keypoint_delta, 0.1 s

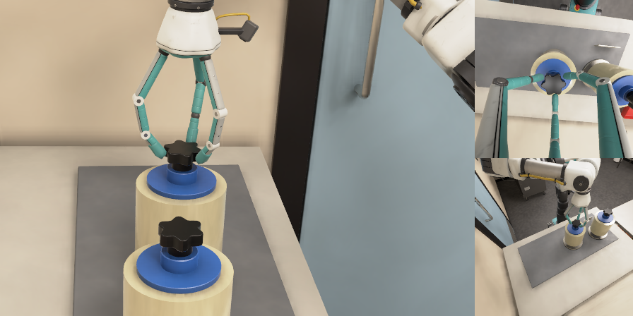R -42 464 986, 0 100 0, -26 0 -96, 50, tips 0 -31 199, 28 13 199, -26 19 199. Base. Camera 1524, 3 43 90, 100 -7 0

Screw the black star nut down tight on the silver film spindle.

R502460500507501523494500475t500483500i511508500m486505500 B500500500
